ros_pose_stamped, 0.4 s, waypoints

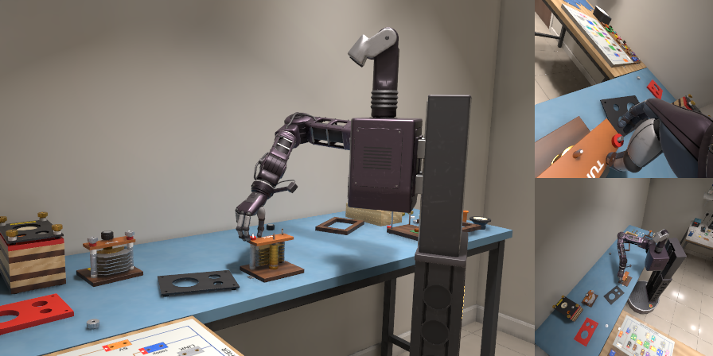R 372 75 105, 0 0 -100, 31 95 0, 37, tips 13 11 104, 20 62 105, 6 61 105, -8 33 55, -17 33 50. Base. Camera -162 1232 455, 39 -91 -15, -92 -39 1
pose: {position: {x: 0.3720, y: 0.0749, z: 0.1052}, orientation: {x: 0.159, y: 0.987, z: -0.002, w: 0.001}}
gripper: {position: 0.0373}
thumb: {thumb_x: 0.0127, thumb_y: 0.0115, thumb_z: 0.1042}
index: {index_x: 0.0197, index_y: 0.0617, index_z: 0.1052}
middle: {middle_x: 0.0055, middle_y: 0.0611, middle_z: 0.1054}
ring: {ring_x: -0.0079, ring_y: 0.0334, ring_z: 0.0546}
little: {little_x: -0.0174, little_y: 0.0326, little_z: 0.0497}
base: {forward: 0.0000, left: 0.0000, turn_left: 0.000}

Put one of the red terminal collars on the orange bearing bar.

pose: {position: {x: 0.3731, y: 0.0749, z: 0.1180}, orientation: {x: 0.159, y: 0.987, z: -0.001, w: 0.001}}
gripper: {position: 0.0361}
thumb: {thumb_x: 0.0128, thumb_y: 0.0134, thumb_z: 0.1042}
index: {index_x: 0.0195, index_y: 0.0615, index_z: 0.1052}
middle: {middle_x: 0.0056, middle_y: 0.0610, middle_z: 0.1054}
ring: {ring_x: -0.0079, ring_y: 0.0335, ring_z: 0.0543}
little: {little_x: -0.0171, little_y: 0.0322, little_z: 0.0491}
base: {forward: 0.0002, left: 0.0001, turn_left: 0.000}
